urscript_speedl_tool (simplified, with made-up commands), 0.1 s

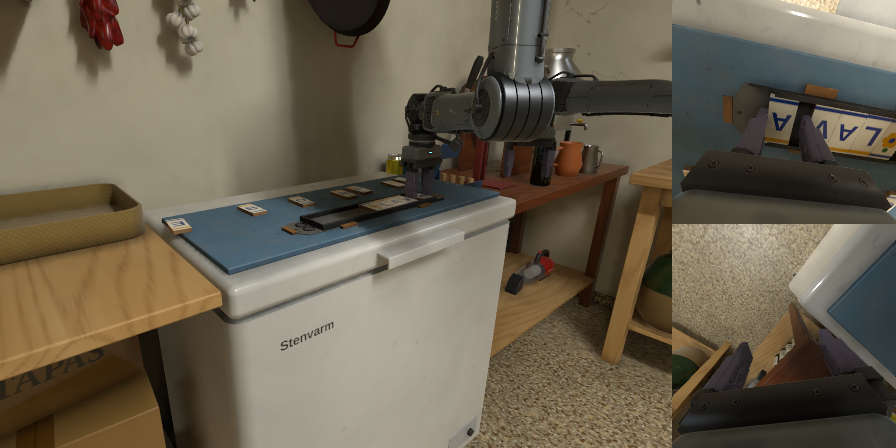R 527 207 1082, 0 100 0, -100 0 2, 94. L 211 244 975, 0 100 0, -77 0 -63, 45. Base. Camera 271, 0 31 95, 100 0 0

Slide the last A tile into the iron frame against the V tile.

right: speedl(in_tool([0.000, 0.000, 0.000, 0.00, 0.00, 0.00]), a=5)
right: rq_move(0)
left: speedl(in_tool([0.003, 0.008, -0.001, 0.00, 0.00, 0.00]), a=5)
left: rq_move(132)
set_base([0.000, 0.000, 0.00])
